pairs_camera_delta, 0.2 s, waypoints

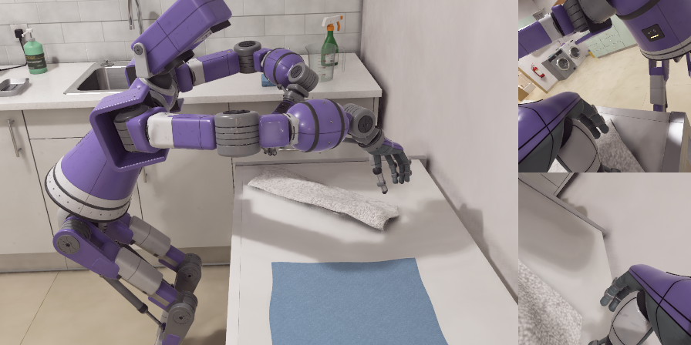R 334 27 1330, 27 94 21, 66 -34 67, 51, tips 15 14 124, 21 80 125, 4 80 125, -13 81 122. L 46 -76 1558, -2 92 40, 65 -28 70, 52, tips 15 -14 124, 21 -80 125, 4 -81 125, -12 -81 122. Camera 712, -3 -89 -45

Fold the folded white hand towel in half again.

R: position x=+0 y=-1 z=+0 rotation rx=-0.2 ry=+0.1 rz=-0.2 grip=+1 thumb thumb_x=+0 thumb_y=+0 thumb_z=+0 index index_x=+0 index_y=+0 index_z=+0 middle middle_x=+0 middle_y=+0 middle_z=+0 ring ring_x=+0 ring_y=+0 ring_z=+0 | L: position x=+0 y=+0 z=+0 rotation rx=-0.2 ry=-0.1 rz=+0.0 grip=+1 thumb thumb_x=+0 thumb_y=+0 thumb_z=+0 index index_x=+0 index_y=+0 index_z=+0 middle middle_x=+0 middle_y=+0 middle_z=+0
